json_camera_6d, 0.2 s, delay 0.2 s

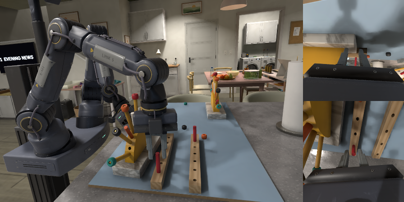R 16 145 515, 7 97 24, 100 -6 -1, 25. L -25 125 757, 69 70 -18, 46 -23 85, 30. Base. Camera 361, -7 -97 -25
{"right": {"position": [0.016, 0.145, 0.515], "rotation": [-0.002, -0.241, 0.971, 0.998, -0.064, -0.014], "gripper": 0.025}, "left": {"position": [-0.025, 0.125, 0.757], "rotation": [-0.559, 0.671, 0.487, 0.464, -0.233, 0.854], "gripper": 0.030}, "base": [0.000, 0.000, 0.000]}

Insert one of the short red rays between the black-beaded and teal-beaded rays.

{"right": {"position": [0.017, 0.160, 0.519], "rotation": [-0.002, -0.249, 0.969, 0.998, -0.067, -0.015], "gripper": 0.025}, "left": {"position": [-0.025, 0.139, 0.763], "rotation": [-0.575, 0.642, 0.508, 0.466, -0.254, 0.848], "gripper": 0.030}, "base": [0.000, 0.000, 0.000]}
